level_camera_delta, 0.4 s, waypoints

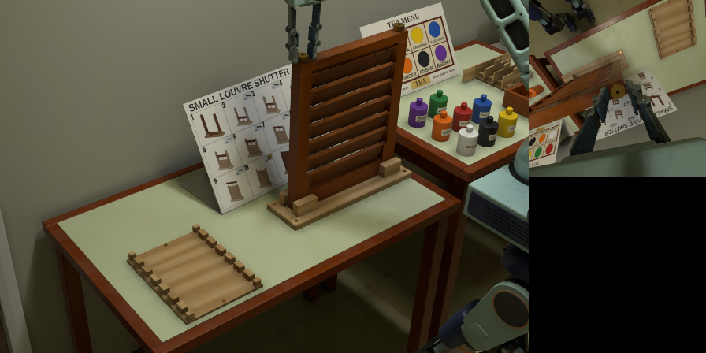R 93 713 1614, 0 100 1, -87 0 -50, 37. Base. Camera 1169, 0 55 84, 100 -1 0

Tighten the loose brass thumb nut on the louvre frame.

R500500500500397499500 B500500500
